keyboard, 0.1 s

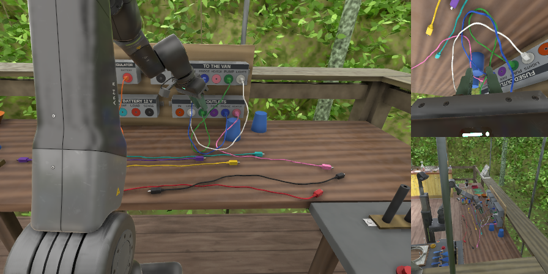R -11 256 738, 38 84 38, -71 0 70, 24. Base. Camera 443, 1 46 89, 100 -2 0

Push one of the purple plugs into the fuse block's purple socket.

> a2 f13 s9 e4
